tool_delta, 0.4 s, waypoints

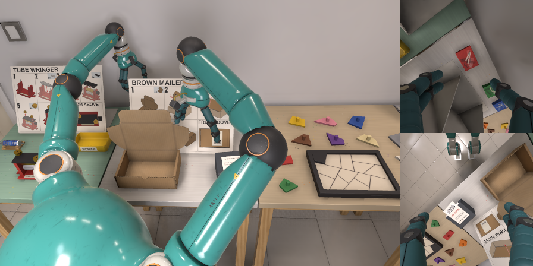R -35 541 668, 0 100 0, -74 0 67, 126, tips 0 -75 146, 12 74 147, -12 74 147. L -309 649 1124, 19 98 -1, 61 -10 79, 82, tips 0 50 146, 12 -49 147, -12 -49 147. Base. Camera 840, -3 64 76, 100 5 0

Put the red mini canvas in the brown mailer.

R500500500 L499503585500495454493t500498500i500501500m500501500 B500500500
